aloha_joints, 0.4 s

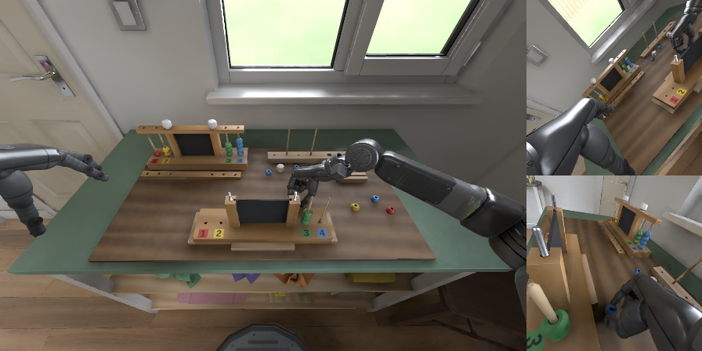R joints 79 47 -75 98 98 -56 -1, 497 -100 28, -28 23 -93, 64 77 0, 8, tips 15 29 124, 15 62 125, 7 44 71, -10 40 63, -21 39 57. L joints 112 93 -69 133 97 -82 27, 356 333 223, 0 0 -100, -97 26 0, 96, tips 15 12 123, 21 -106 124, 4 -106 125, -13 -107 122, -28 -104 102. Torso joints 185. Base. Head 0 37. Camera 159 1 488, 69 0 -72, 0 -100 0
[1.963, 1.631, -1.201, 2.320, 1.688, -1.437, 0.473, 1.00, 0.015, 0.012, 0.123, 0.021, -0.106, 0.124, 0.004, -0.106, 0.125, -0.013, -0.107, 0.122, -0.028, -0.104, 0.102, 1.376, 0.818, -1.300, 1.707, 1.711, -0.971, -0.014, 0.09, 0.015, 0.029, 0.124, 0.015, 0.062, 0.125, 0.007, 0.044, 0.071, -0.010, 0.040, 0.063, -0.021, 0.039, 0.057, 0.185, 0.000, 0.000, 0.000, -0.001, 0.647]

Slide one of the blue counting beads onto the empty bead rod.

[1.963, 1.632, -1.201, 2.321, 1.688, -1.438, 0.474, 1.00, 0.015, 0.012, 0.123, 0.021, -0.106, 0.124, 0.004, -0.106, 0.125, -0.013, -0.107, 0.122, -0.028, -0.104, 0.102, 1.457, 0.856, -1.278, 1.765, 1.756, -1.035, 0.043, 0.00, 0.016, 0.039, 0.122, 0.016, 0.053, 0.123, 0.007, 0.044, 0.066, -0.010, 0.040, 0.059, -0.021, 0.040, 0.053, 0.185, 0.000, 0.000, 0.000, -0.001, 0.647]
